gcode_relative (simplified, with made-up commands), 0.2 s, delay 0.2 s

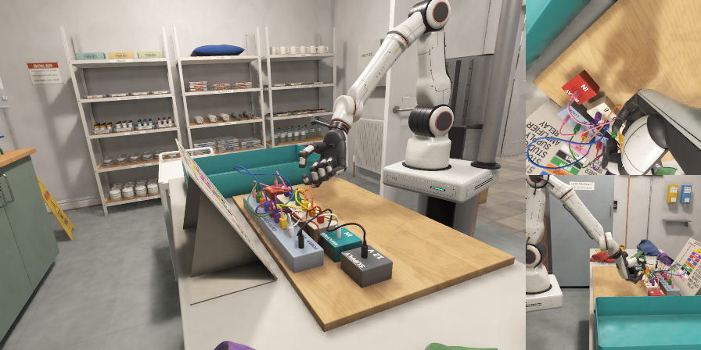R 623 -101 136, 98 10 -14, -16 12 -98, 6, tips 24 47 155, 25 87 157, 9 62 105, -14 57 94, -31 56 84. Base. Camera 1194 536 388, -53 -80 -29, -82 57 -6

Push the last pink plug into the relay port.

G91 G1 X2.8 Y12.0 Z4.1 A-10.1 B0.1 C6.8 S5.8
